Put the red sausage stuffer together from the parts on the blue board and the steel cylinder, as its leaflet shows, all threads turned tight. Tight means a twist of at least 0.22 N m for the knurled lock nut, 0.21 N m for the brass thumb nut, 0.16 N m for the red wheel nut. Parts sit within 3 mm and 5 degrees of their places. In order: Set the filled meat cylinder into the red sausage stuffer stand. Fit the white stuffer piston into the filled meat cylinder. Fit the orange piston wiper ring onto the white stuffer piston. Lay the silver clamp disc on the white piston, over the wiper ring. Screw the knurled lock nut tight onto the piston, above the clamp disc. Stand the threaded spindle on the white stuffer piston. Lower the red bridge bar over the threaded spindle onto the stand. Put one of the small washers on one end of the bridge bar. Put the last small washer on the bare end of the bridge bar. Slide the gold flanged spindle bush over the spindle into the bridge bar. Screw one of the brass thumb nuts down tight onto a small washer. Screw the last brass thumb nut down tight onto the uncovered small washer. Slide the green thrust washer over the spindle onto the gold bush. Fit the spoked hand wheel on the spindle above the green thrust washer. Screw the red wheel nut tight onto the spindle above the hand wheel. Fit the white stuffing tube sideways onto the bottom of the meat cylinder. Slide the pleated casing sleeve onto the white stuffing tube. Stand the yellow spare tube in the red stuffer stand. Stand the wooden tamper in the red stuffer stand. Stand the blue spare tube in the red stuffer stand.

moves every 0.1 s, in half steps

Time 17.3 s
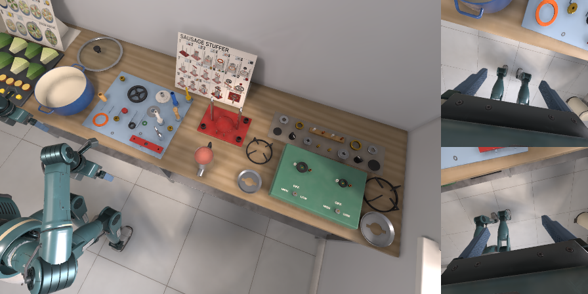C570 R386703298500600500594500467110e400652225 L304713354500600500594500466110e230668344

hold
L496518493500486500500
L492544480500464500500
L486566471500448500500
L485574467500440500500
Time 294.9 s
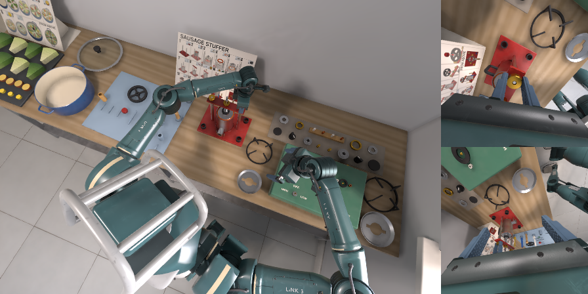C570 R556692305473591533438510422110e579648213 L527715378499600500484500401029e456663355

L500502500500620500500
L500502500499620499500
L500502500497620500500
L500502500499622501500
L500502500500622500500
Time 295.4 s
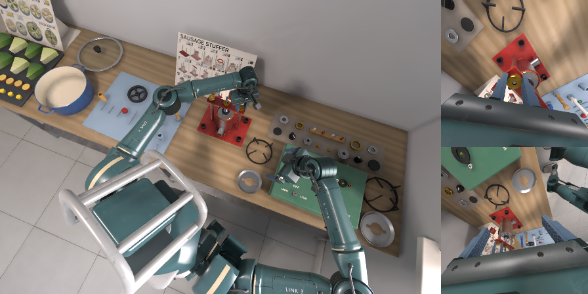C570 R555692305473591533438510422110e579648213 L527715378499600500405500470029e456664355

L501502501499622501500
L501502501499620501500
L501502501500620500500
L501502501499620499500
L503502500499622499500
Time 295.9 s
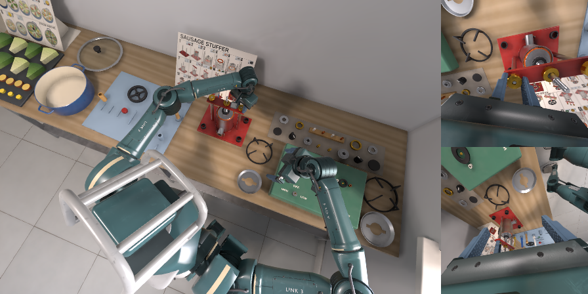C570 R555692305473591533438510422110e579648213 L526715378499600500430499572029e456665355

L503502500499622499500
L503502500499622499500
L503502500499620499500
L503502500497620500500
L503502500497622500500
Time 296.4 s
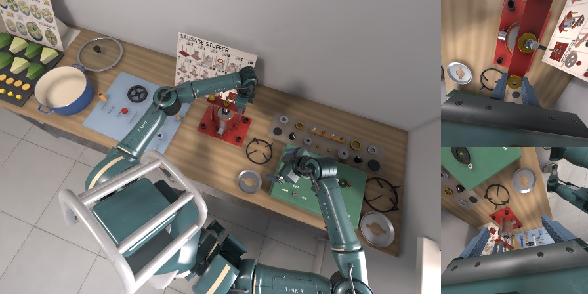C570 R555692305473591533438510422110e579648213 L526716378499600501543500590029e456666355

L504502499499622499500
L504502499499622499500
L503502497497620500500
L503502497497622500500
L503502497497622500500
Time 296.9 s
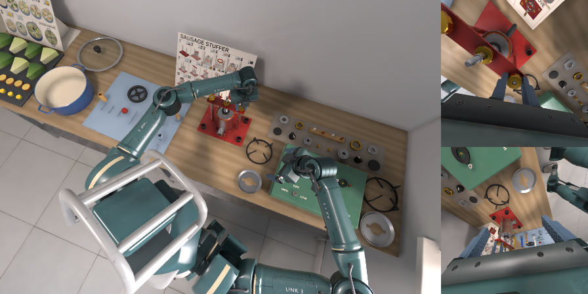C570 R555692305473591533438510422110e579648213 L527716378500600501600500502029e455666356

L501502499499622501500
L501500499499622501500
L501500499499622501500
L501500499499612501510
L501500499500572500500
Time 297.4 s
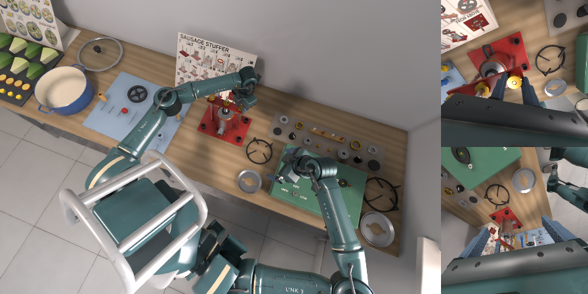C570 R556692305473591533438510422110e579648213 L527716378500600500551500414035e456667355

hold
L500500500500504500500
L499500501500492500500
L500500500500452500500
L500500500500408500500
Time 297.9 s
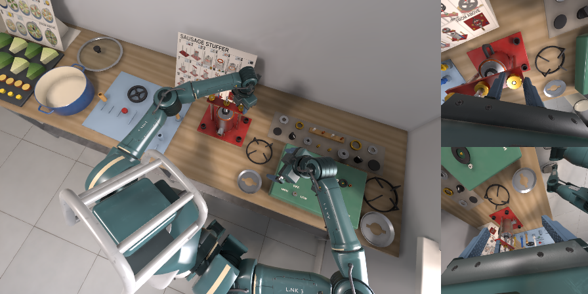C570 R556692305473591533438510422110e579648213 L527716378500600500566500425039e456667355

L500500500500388500500
L500500500500384500500
L500500500500384500500
L500500500501382501500
L500500500501382501500
